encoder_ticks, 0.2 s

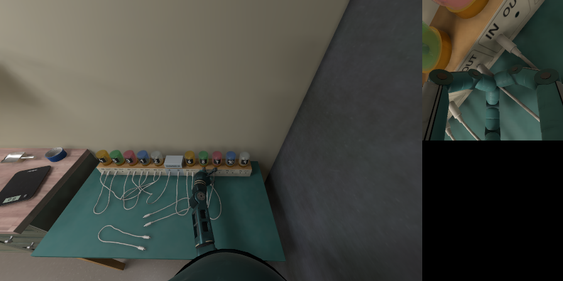R joints -30 7 83 118 18 50, 573 198 39, 68 3 -74, -68 -35 -64, 0, tips 0 -4 133, 9 5 138, -9 5 138. Torso joints 720. Base. Head 17 43. Camera 105 23 801, 70 22 -68, 30 -96 0
1707,2125,2989,3395,2248,2622,0,0,-4,133,9,5,138,-9,5,138,720,0,0,2048,2244,2536

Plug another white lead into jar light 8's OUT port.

1714,2150,2958,3376,2235,2642,21,0,12,119,-19,-11,106,19,-11,106,720,0,0,2048,2242,2536
